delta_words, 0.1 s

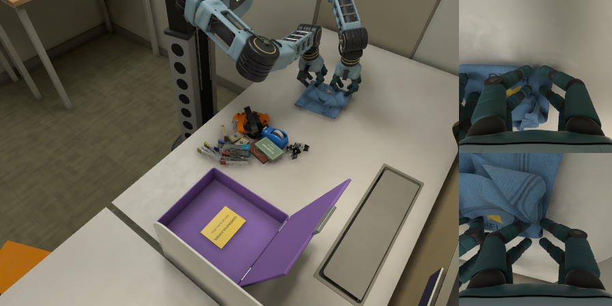R 313 775 1003, 27 95 16, -88 18 44, 12, tips 19 -14 131, 19 14 131, -19 14 131, -19 -14 131. L 423 777 958, 15 98 12, 89 -8 -45, 11, tips 19 14 131, 19 -14 131, -19 -14 131, -19 14 131. Base. Camera 1563, 0 77 64, 100 0 0

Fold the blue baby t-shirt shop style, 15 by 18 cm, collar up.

R right 9 up 17 away 20 tipnear 1 cw 2 tipleft 1 open 9t500495500i500505500m500505500r500495500 L right 14 up 18 away 9 tipaway 2 cw 2 tipleft 3 open 10t500505500i500495500m500495500r500505500 B500500500
